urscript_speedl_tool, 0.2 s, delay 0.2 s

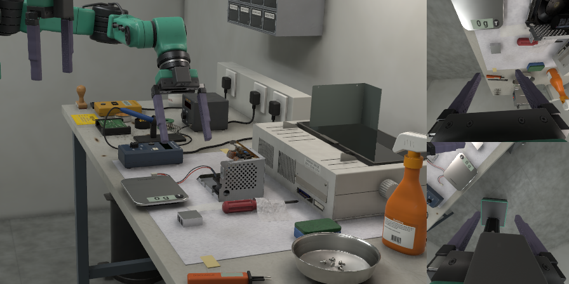R -291 223 1195, 0 100 0, -41 0 -91, 80. L -43 360 1258, 20 82 -54, 93 2 37, 80. Camera 1327, 1 28 96, 100 -3 0

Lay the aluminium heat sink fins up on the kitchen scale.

speedl(in_tool([0.000, 0.000, 0.000, 0.00, 0.00, 0.00]), a=5) # right
rq_move(0) # right
speedl(in_tool([0.000, 0.000, 0.000, 0.00, 0.00, 0.00]), a=5) # left
rq_move(0) # left
